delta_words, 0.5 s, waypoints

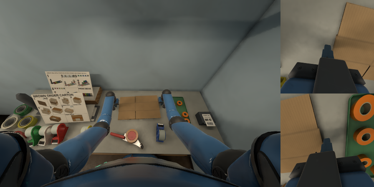R 227 863 530, -1 99 14, 100 0 5, 0. L -259 863 508, -1 99 14, 100 1 5, 0. Base. Head 0 52. Camera 904, 0 79 61, 100 0 0

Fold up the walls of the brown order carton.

R left 4 down 25 near 2 tipaway 0 open 1 L right 11 down 25 near 4 tipright 1 B500500500
